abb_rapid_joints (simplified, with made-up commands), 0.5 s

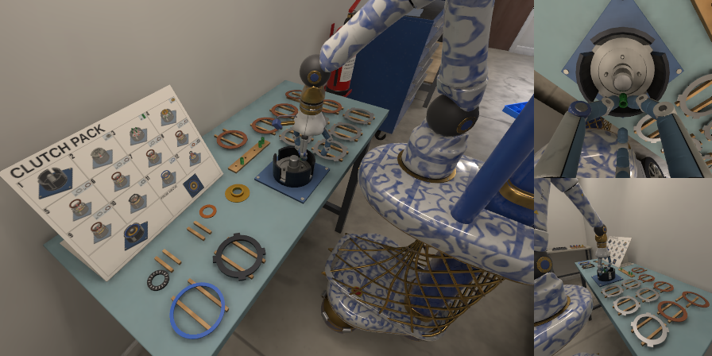R joints -49 14 -19 125 6 42 100, 366 185 82, 0 -1 -100, 27 -96 1, 39, tips 0 -13 146, 11 8 146, -49 28 147. Torso joints 521. Base. Camera 82 780 604, 42 -59 -69, -81 -58 0
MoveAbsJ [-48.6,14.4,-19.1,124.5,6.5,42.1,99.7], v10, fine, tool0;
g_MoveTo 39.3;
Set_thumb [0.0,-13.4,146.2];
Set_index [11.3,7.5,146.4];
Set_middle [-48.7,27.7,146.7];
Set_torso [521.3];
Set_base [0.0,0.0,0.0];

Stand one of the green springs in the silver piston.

MoveAbsJ [-48.2,15.9,-18.7,125.0,7.4,40.1,98.9], v30, fine, tool0;
g_MoveTo 24.3;
Set_thumb [0.0,-10.0,144.7];
Set_index [7.9,3.2,144.1];
Set_middle [-48.4,27.5,146.9];
